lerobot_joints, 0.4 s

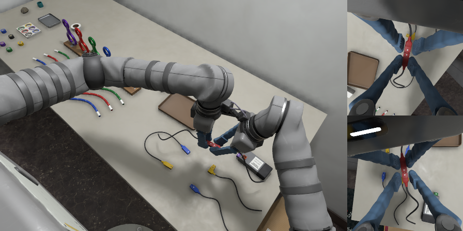R joints 44 34 -42 103 -143 119 92, 493 -113 897, -8 44 -90, 98 17 -1, 19. L joints 67 7 -73 90 110 -125 41, 486 -71 899, 1 -5 -100, -98 -18 -1, 13. Camera 134 -207 1525, 48 35 -81, 60 -80 1
{"right_j1.pos": 44.4, "right_j2.pos": 34.2, "right_j3.pos": -41.6, "right_j4.pos": 103.3, "right_j5.pos": -142.7, "right_j6.pos": 118.5, "right_j7.pos": 91.5, "right_grip.pos": 15, "left_j1.pos": 67.4, "left_j2.pos": 6.8, "left_j3.pos": -72.9, "left_j4.pos": 90.2, "left_j5.pos": 110.4, "left_j6.pos": -124.6, "left_j7.pos": 41.1, "left_grip.pos": 10}

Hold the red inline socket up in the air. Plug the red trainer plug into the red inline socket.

{"right_j1.pos": 44.5, "right_j2.pos": 34.2, "right_j3.pos": -41.7, "right_j4.pos": 103.2, "right_j5.pos": -142.6, "right_j6.pos": 118.6, "right_j7.pos": 91.3, "right_grip.pos": 0, "left_j1.pos": 67.4, "left_j2.pos": 6.8, "left_j3.pos": -72.9, "left_j4.pos": 90.2, "left_j5.pos": 110.4, "left_j6.pos": -124.6, "left_j7.pos": 41.1, "left_grip.pos": 0}
